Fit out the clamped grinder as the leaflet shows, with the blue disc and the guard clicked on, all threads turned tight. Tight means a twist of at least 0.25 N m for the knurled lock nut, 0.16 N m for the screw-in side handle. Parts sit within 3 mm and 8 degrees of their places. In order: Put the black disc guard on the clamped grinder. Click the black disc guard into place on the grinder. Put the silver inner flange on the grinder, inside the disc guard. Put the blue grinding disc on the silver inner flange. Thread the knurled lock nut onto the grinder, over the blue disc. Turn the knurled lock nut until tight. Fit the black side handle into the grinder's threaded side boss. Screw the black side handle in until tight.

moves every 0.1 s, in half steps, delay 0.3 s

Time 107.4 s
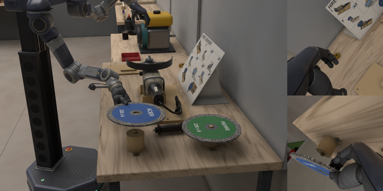C523 R480646584541472413513596475000t515539623i523554625m507555624r490542556l478541551e407647688 L496608797499600500403499526058t515490624i524417625m506417625r490460566l479461560e425600853

R504436611500500497500 L509492505
R504438613500500497500e500492536
R504438613500500497500
R504438613500500497500 L496498499
R507440613
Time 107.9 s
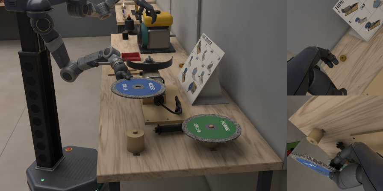C523 R482629615542475413514597479000t515539623i523554625m507556624r490542556l478541551e400649697 L504605801499600500403499526058t515490624i524417625m506417625r490460566l479461560e430596851

R508442614500502497500
R508446614
R509450617e517468552
R512454620497500498500
R513460621495500496500
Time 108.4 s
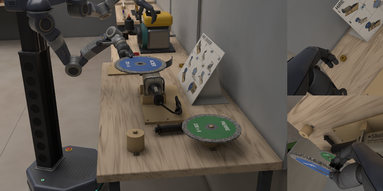C523 R484613649542478412515597482000t514539623i523554625m507556624r490542556l478541551e403643710 L504605801500600500403500526058t515490624i524417625m506417625r490460566l479461560e430596852

R516474621t511546467i493473485r500501499
R518486622495502496500
R518504622494500495500
R518522619e504468537
R517542611495500496500
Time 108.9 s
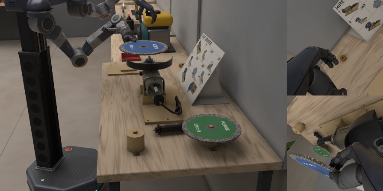C523 R489606683541477412516597482000t515539623i524554625m507556624r490543556l478541551e407634723 L504605801500600500403500526058t515490624i524417625m506417625r490460566l479461560e430596851

R516558602
R511568586
R509564569496500499500
R505550542
R502532517497500498500
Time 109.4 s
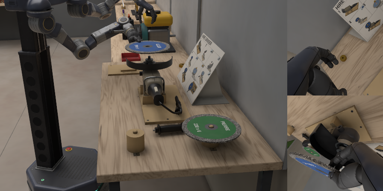C523 R494619713541475412517596480000t516539623i525554625m507556624r490543556l478541551e409627730 L504605801500600500403500526058t515490624i524417625m506417625r490460566l479461560e430595851

R498514503
R497502498
hold
hold
hold
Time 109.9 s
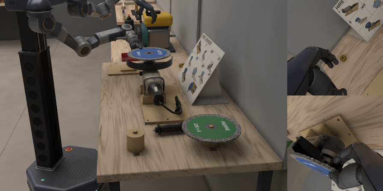C523 R495627720540474412518596479000t516539623i525554625m507556624r490543556l478541551e410624731 L504605801500600500403500526058t515490624i524417625m506417625r490460566l479461560e430595851

hold
hold
R497498495 L495498496
hold
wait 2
R497502500
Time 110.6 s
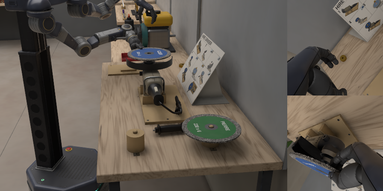C523 R495628719541474412517596479000t516539623i525554625m507556624r490543556l478541551e410625731 L504605801500600500403500526058t515490624i524417625m506417625r490460566l479461560e431595851

R496508502
R494514501
R496516499
R497514498
R497512498
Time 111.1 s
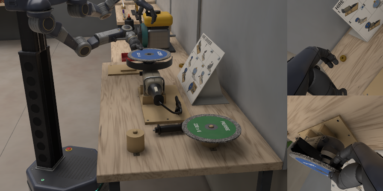C523 R495630720541474412517596479000t516539623i525554625m507556624r490543556l478541551e410625731 L504605801500600500403500526058t515490624i524417625m506417625r490460566l479461560e431595851

R497510498
R497506498
hold
hold
hold
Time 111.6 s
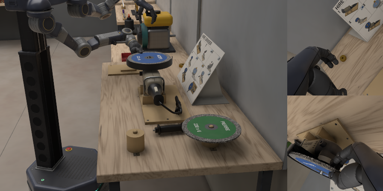C523 R495634720541474412517596479000t516539623i525554625m507556624r490543556l478541551e410625730 L504605800500600500403500526058t515490624i524417625m506417625r490460566l479461560e431595851

R497498498500500500500t505526488i496486494m499487494
Rt499500500i500499500m500499500
Rt500499500i500501500m500502500
Rt500498500i500503500m500503500
Rt500498499i500504499m500504499
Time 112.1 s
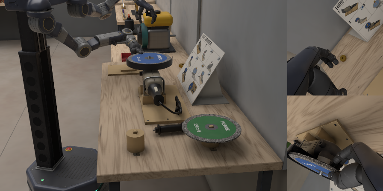C523 R495634720541475412517597480001t516539623i525554626m508556624r490543556l478541551e410625730 L504605801500600500403500526058t515490624i524417625m506417625r490460566l479461560e431595851

Rt500493500i500509499m500508500r500499502l500500501
Rt500490500i499512499m499511500r501497503l501497503
Rt500492501i499508500m499506501r500498506l501498505
Rr500499504l501499503
Rm500500501r500500503l500500502
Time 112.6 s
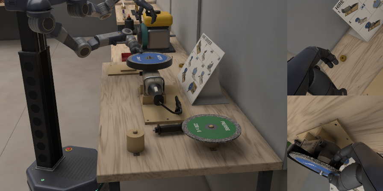C523 R495634720541474412517596479019t516531624i525564625m507565624r490541558l478541552e410625730 L504605801500600500403500526058t515490624i524417625m506417625r490460566l479461560e431595851

Rr500500502l500500502
Rr500500502
Rr500500502
Rr500500502l501500502
Rr500500502
R493498505r500500502 L504502498t500502500i500497500m500497500
R488498518l500500501 L514512498
R481498533 L531530497500498500500
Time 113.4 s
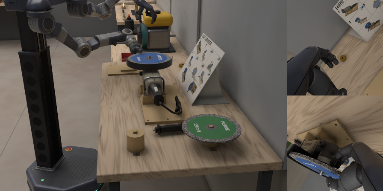C523 R495634720541474412517596479026t515526624i524568625m507568625r490540565l479539558e410625730 L504605801500600500403500526058t515490624i524417625m506417625r490460566l479461560e431595851

R475498544 L551548497500494500500e517516488
R475492547502500494500 L569562497501494498500e529518480
R479478539506504487500 L582572497501492498500e534526473
R483458517514510473500 L589578494500492497500e539528467
R488432490525516453500 L589580494500492497500e542524464
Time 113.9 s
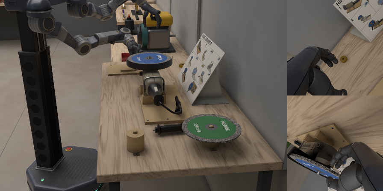C523 R491634728541474412518596480026t515526624i524568625m507568625r490540566l479539559e410623733 L514613800499600500403499523062t515491624i524414625m506414625r490460566l479461560e433598849

R487420456534524438500 L589580494501492498500
R481418428541530430500e488522493 L589580494501490498500
R476428409543534430500e489524488 L591580496500490497500
R471442395542534434500e494526482 L589580497500492497500
R469452388542534438500e497524478 L581578498500492497500
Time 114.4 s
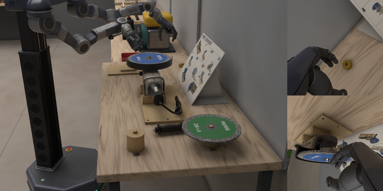C523 R486617723513486402559581497026t515526624i524568625m507568625r490540566l479539559e407623735 L541637799499600500401499515062t515491624i524414625m506414625r490460566l479461560e448605838

R466460383541534443500 L567576497500494497500
R464468382540532447500 L544564497501496498500
R462472380538532449500 L520546498501496498500
R461476379538530449500e515506484 L506524499
R459480378539530452500e520498488 L500508500
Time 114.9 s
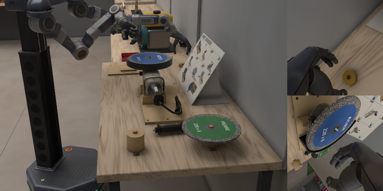C523 R477606693485528405593537496026t515526624i524568625m507568625r490540566l479539559e406630729 L561659799499600500400499510062t515492624i524414625m506414625r490460566l479461560e460607822

R459482378539530454500
R461482376539530454500
R461486376541530456500
R459488375542532457500e570450479
R459490375545534459500e583430469
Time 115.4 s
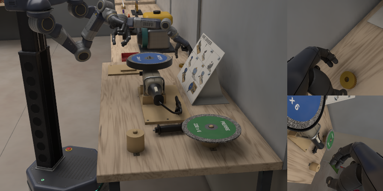C523 R467602661483569429597497475026t515526624i524568625m507568625r490540566l479539559e414628724 L562663799500600500400500508062t515492624i524414625m506414625r490460566l479461560e460609820

R461494376548536459500e592414448
R463500383550538466500e592404430
R467506394554540477500
R477508420550534486500
R488508454535522495500
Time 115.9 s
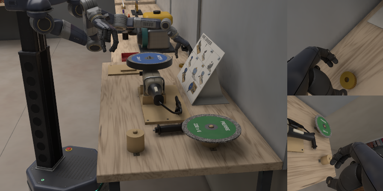C523 R457602629498596471577483439026t515526624i524568625m507568625r490540566l479539559e437607712 L562663799500600500400500508062t515492624i524414625m506414625r490460566l479461560e460609820

R494506482519512502500
R495502496
R497500500
R497500500500500500500
hold
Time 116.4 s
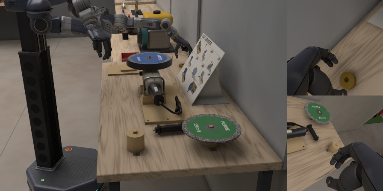C523 R455604618500600500564500423026t515526624i524568625m507568625r490540566l479539559e446594698 L562663799500600500400500508062t515492624i524414625m506414625r490460566l479461560e460609821

L497506498
R497500498 L498520499
L497536500500500497500
L497550500
L496550499t500495500i500506500m500505500
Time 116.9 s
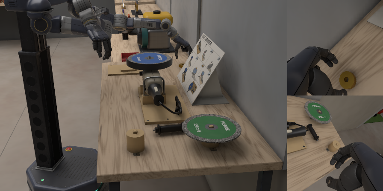C523 R455604618500600500564500423026t515526624i524568625m507568625r490540566l479539559e446594698 L562665799500600500400500508062t515492624i524414625m506414625r490460566l479461560e460610820

L497538498
L498520499500500500500t500495500i500505500m500505500
L497508498t500496500i500505500m500505500
Lt500496500i500505500m500505500
Lt500496500i500505500m500505500
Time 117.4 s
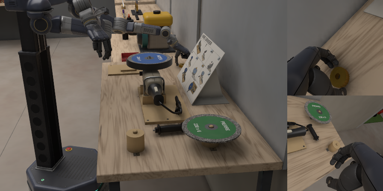C523 R455604618500600500564500423026t515526624i524568625m507568625r490540566l479539559e446594698 L562676799500600500400500508053t515487625i524420625m506419625r490460566l479461560e460614816

Lt500496500i500505500m500505500
Lt500501500i500505500m500505500
Li500502500m500505500
Lt500494499m500502499
Lt501484497i499504499m500503498r500500498l500500498
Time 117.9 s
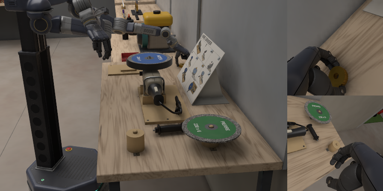C523 R455604618500600500564500423026t515526624i524568625m507568625r490540566l479539559e446594698 L562676799500600500400500508043t515484625i524427625m506426625r490460566l479461560e460614816

Lt501476495i499508498m500507497r500500497l501500497
Li499510498m500509497r500500497
Lt501478496i499511498m500511497r500500497l501499497
Lr500500497
Li498511498r500500497l500500498
R495500496498500499500 L496494499r500500497l500500498
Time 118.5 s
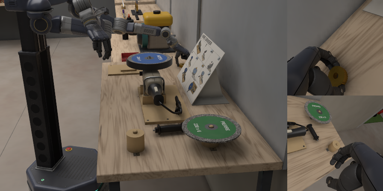C523 R455604618500600500564500423026t515526624i524568625m507568625r490540566l479539559e446594698 L562677799500600500400500508040t515482624i524427625m506426625r490460563l479461557e460614816

R489506488494500495500 L496482499e503488505
R479514478487500487500 L497468498t502479495r500499497l500499498
R461528459473500476500 L491452485497500500500
R445542441461500466500 L481442469495500503500
R440542437458500463500e480564497 L472438452491498508500r499499499l500499499
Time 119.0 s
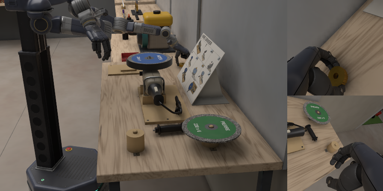C523 R453606616504600495564493423026t515526624i524568625m507568625r490540566l479539559e445597698 L562674799500600500400500508040t515482624i524427625m507426625r490460559l479460553e460612818

R442538441459500465500e478558493 L465444438488498511500
R455530451467500471500e476558488 L459444426486498512500
R466520465477502481500e478548490 L453436414484496513500r500499499
R482512481486500489500e485528496 L448432408484496513500
R493504492495500493500e494510501 L447430406483496512500
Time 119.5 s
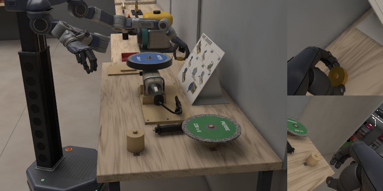C523 R440615599532586461555449434026t515526624i524568625m507568625r490540566l479539559e440614695 L555659785493599490400494507040t515482624i524427625m507426625r490459557l478458552e459610821

L448430408486496512500e518478487
L450432406487496510500e522476482
L451432404488496508500e524474476
L451430404492494507500
L449434403499492502500
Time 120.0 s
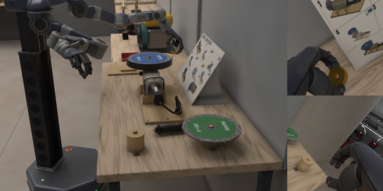C523 R438617597536582456552443437026t515526624i524568625m507568625r490540566l479539559e438617695 L541640759484596476401484504040t515482624i524427625m507426625r490458556l478458551e462605820

L447438399505490497500
L444448394512492492500e538456433
L438460392516492490500e537452422
L434474391520494488500e532456405
L429484390523496487500e524464393
